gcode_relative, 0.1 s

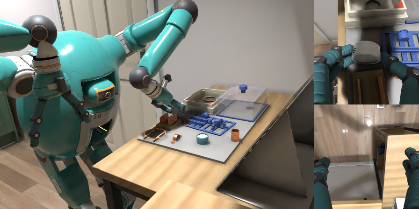R 311 -295 161, 0 0 -100, 0 100 0, 126, tips 0 -75 146, 12 74 147, -12 74 147. L 365 162 48, 11 70 -71, 99 -16 0, 43, tips 0 30 145, 12 -30 146, -12 -30 146. Base. Camera 878 -652 437, -56 75 -35, 82 57 -8

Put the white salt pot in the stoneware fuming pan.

T2 G91 G1 X-0.2 Y1.0 Z0.7 A-3.5 B0.5 C0.0 S28.0
